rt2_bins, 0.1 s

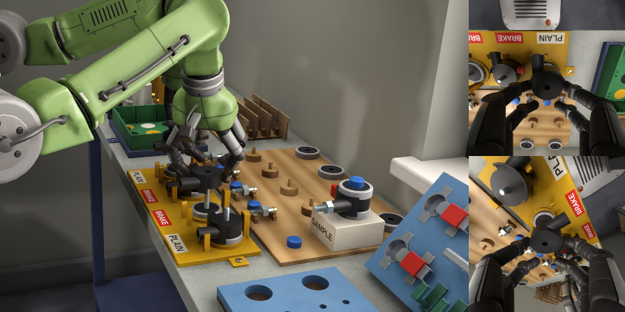R 363 -35 80, 19 28 -94, -82 57 1, 47, tips 18 -32 147, 18 32 146, -18 20 144, -18 -20 144. L 376 120 75, 8 0 -100, 3 100 0, 43, tips 18 30 147, 18 -29 146, -18 -21 145, -18 21 145. Base. Camera 60 -878 442, 35 86 -36, 93 -36 5

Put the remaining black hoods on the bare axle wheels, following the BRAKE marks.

0 128 128 124 128 128 128 189 128 128 128 128 128 128 128 128 128 128 128 128 128 128 124 128 129 129 199 128 128 128 128 129 127 128 128 128 128 128 128 128 128 128
